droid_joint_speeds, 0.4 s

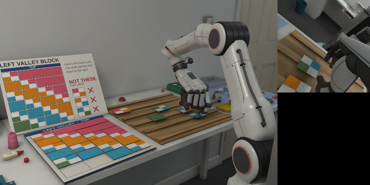R joints 21 28 80 -62 133 109, 495 -238 40, 2 2 -100, -100 -2 -2, 33, tips 22 29 161, 22 105 163, 9 62 105, -14 57 94, -30 55 84. Torso joints 316. Base. Camera -243 666 479, 75 -60 -30, -62 -78 2

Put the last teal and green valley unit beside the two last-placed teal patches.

[0.12, 0.13, -0.17, -0.08, 0.02, -0.14, 0.75, 0.000, 0.000, 0.000, 0.000, 0.000, 0.000, 0.000, 0.000, 0.000, 0.000, 0.000, 0.000, 0.000, 0.000, 0.000, 0.000, 0.000, 0.000, 0.000]
